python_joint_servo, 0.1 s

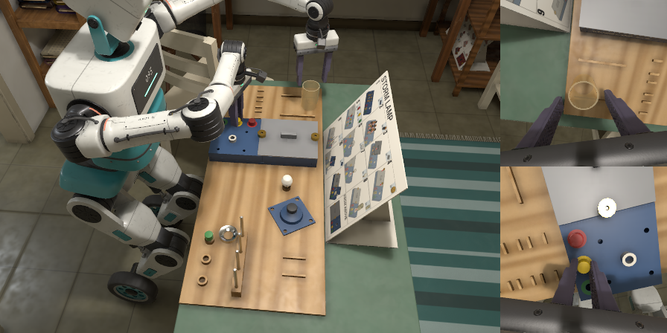R joints 100 -8 -95 86 -79 84 -70, 353 123 67, 0 0 -100, -29 -96 0, 21. L joints 108 38 -106 67 105 -90 -42, 571 297 121, 0 0 -100, -93 -36 0, 75. Torso joints 255. Base. Camera 604 -867 1049, -13 63 -77, 98 19 -2
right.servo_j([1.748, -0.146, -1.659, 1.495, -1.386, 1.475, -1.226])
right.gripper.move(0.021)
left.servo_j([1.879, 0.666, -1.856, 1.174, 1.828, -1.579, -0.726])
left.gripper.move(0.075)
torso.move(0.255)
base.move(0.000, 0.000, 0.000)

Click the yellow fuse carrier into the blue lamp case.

right.servo_j([1.746, -0.146, -1.659, 1.494, -1.387, 1.474, -1.226])
right.gripper.move(0.010)
left.servo_j([1.879, 0.666, -1.856, 1.175, 1.828, -1.578, -0.726])
